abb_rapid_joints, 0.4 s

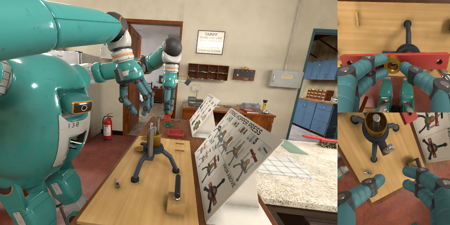R joints 95 66 -52 120 -86 93 -85, 435 -137 286, 29 13 -95, 91 -34 23, 25, tips 0 -22 145, 12 21 146, -12 21 147. L joints 110 33 -69 72 -81 102 -27, 508 21 262, 0 5 -100, -1 -100 -5, 16, tips 0 17 144, 12 -17 147, -12 -15 146. Torso joints 472. Base. Camera 563 -615 395, -8 97 -22, 99 9 7
T_ROB_R: MoveAbsJ [95.1,65.9,-51.8,119.7,-86.3,93.3,-84.8], vmax, fine, tool0;
T_ROB_R: g_MoveTo 25.4;
T_ROB_R: Set_thumb [0.0,-21.7,145.1];
T_ROB_R: Set_index [11.5,20.9,146.4];
T_ROB_R: Set_middle [-11.5,20.8,146.9];
T_ROB_L: MoveAbsJ [109.6,33.3,-69.1,72.5,-81.4,102.2,-27.0], vmax, fine, tool0;
T_ROB_L: g_MoveTo 15.7;
T_ROB_L: Set_thumb [0.0,17.0,144.3];
T_ROB_L: Set_index [11.5,-16.6,146.7];
T_ROB_L: Set_middle [-11.5,-15.2,145.7];
Set_torso [471.9];
Set_base [0.0,0.0,0.0];

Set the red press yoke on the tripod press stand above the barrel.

T_ROB_R: MoveAbsJ [86.9,85.3,-49.6,133.1,-90.4,90.9,-91.4], vmax, fine, tool0;
T_ROB_R: g_MoveTo 25.5;
T_ROB_R: Set_thumb [0.0,-21.9,145.1];
T_ROB_R: Set_index [11.5,21.1,146.4];
T_ROB_R: Set_middle [-11.5,20.8,146.8];
T_ROB_L: MoveAbsJ [114.9,31.0,-71.4,76.7,-75.8,100.8,-19.3], vmax, fine, tool0;
T_ROB_L: g_MoveTo 1.3;
T_ROB_L: Set_thumb [0.0,1.3,137.1];
T_ROB_L: Set_index [11.5,-1.2,140.4];
T_ROB_L: Set_middle [-11.5,-3.5,140.9];
Set_base [-0.1,0.1,0.0];
